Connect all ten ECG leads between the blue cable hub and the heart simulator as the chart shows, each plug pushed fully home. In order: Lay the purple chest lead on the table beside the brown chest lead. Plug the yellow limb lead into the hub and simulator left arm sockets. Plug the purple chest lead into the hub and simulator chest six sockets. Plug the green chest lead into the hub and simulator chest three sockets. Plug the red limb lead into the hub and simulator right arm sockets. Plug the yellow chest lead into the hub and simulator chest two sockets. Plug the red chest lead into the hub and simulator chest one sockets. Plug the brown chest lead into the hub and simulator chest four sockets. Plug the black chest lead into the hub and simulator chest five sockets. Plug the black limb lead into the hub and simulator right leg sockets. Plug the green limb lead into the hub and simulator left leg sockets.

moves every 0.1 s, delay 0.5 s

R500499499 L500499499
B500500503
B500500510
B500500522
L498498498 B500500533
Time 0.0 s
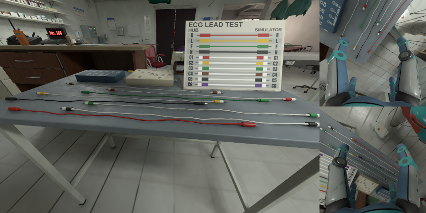C533 R527461292501600501404500529126t500427623i572500623m500572623r428500623e587441270 L417467327500600501596500471126t500573623i573500623m500427623r427500623e371446280 E517532

R498498498 B500502542
L499499499 B500503551
R499499501 B500504559
B500506566
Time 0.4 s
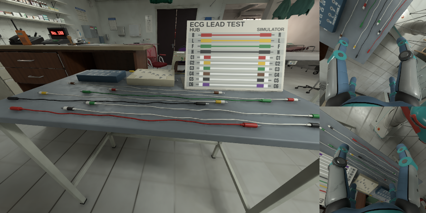C533 R527461292500600500404500530126t500427623i572500623m500572623r428500623e588441269 L417467327500600500596500471126t500573623i573500623m500427623r427500623e371446281 E517532

L499498498 B500508570
B500510573
B501512576
B501515578
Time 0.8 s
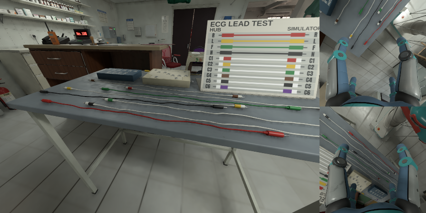C533 R527461292500600501404500529126t500427623i572500623m500572623r428500623e588441268 L416467326500600500596500471126t500573623i573500623m500427623r427500623e372446283 E517532

B501517575
R500498500 L500498500 B501520572
B501522573
B502525569
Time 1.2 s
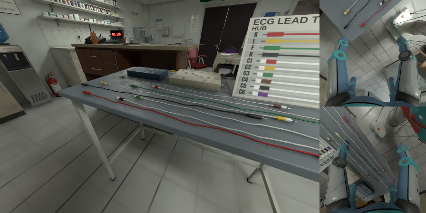C532 R526461292501600500404500529126t500427623i572500623m500572623r428500623e589441267 L416467326500600500596500471126t500573623i573500623m500427623r427500623e373446284 E517532

B504527565
R500499500 B505529557
B505531539
L502499501 B504533526
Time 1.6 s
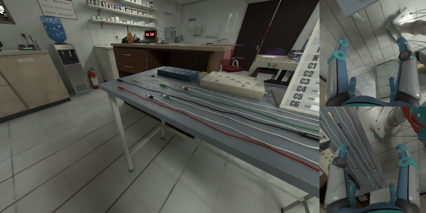C533 R526461292500600500404500529126t500427623i572500623m500572623r428500623e588441267 L416466326500600500596500471126t500573623i573500623m500427623r427500623e373446283 E517532

B504534524
B503535516
L499499500 B502536503
B507537500
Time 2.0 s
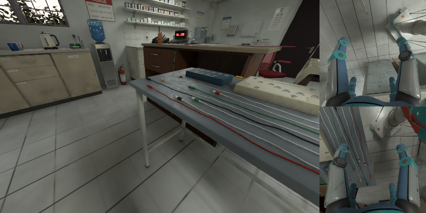C532 R526461292501600501404501529126t500427623i572500623m500572623r428500623e588441269 L416466326500600501596500471126t500573623i573500623m500427623r427500623e372446281 E517532

L501498499 B518537500
R499499501 B532536488
B544535482
B553534480
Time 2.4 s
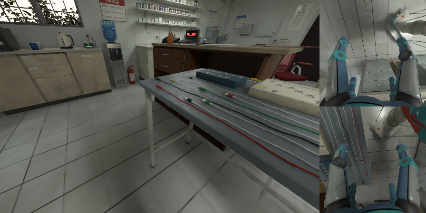C533 R526461292501600500404500529126t500427623i572500623m500572623r428500623e587440270 L416467326500600500596500471126t500573623i573500623m500427623r427500623e371446280 E517532

B558533479
L499498499 B559532478
B555531477
B548530477
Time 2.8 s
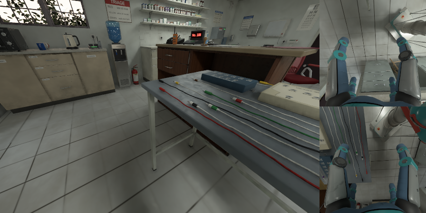C532 R526461292501600501404500529126t500427623i572500623m500572623r428500623e587441268 L416467327500600501596500471126t500573623i573500623m500427623r427500623e371446278 E517532

R500498498 B537530477
B523530477
B511530474
B504530468
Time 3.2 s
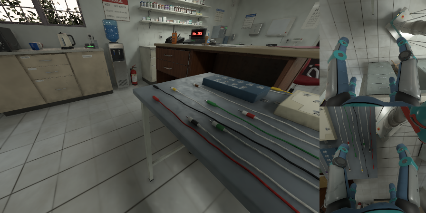C533 R526461292501600501404500529126t500427623i572500623m500572623r428500623e586441267 L416467327500600500596500471126t500573623i573500623m500427623r427500623e370446277 E517532

B502529471
B502528472
B502527462
R500498498 B502526455
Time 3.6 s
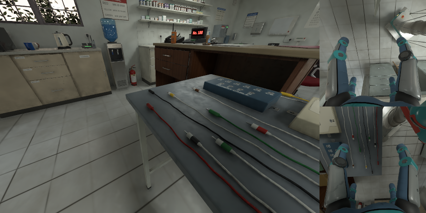C533 R526461292500600500404500529126t500427623i572500623m500572623r428500623e587440269 L416466327500600500596500471126t500573623i573500623m500427623r427500623e371446279 E517532

L502497499 B502524451
B503523442
R500499500 L500499500 B504521435
B504520428
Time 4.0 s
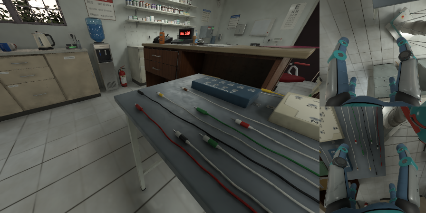C533 R527461292501600500404500529126t500427623i572500623m500572623r428500623e587441271 L416467327500600500596500471126t500573623i573500623m500427623r427500623e370446278 E517532

L501499500 B504518422
R501498499 B505515421
L501498500 B506513420
B506511417
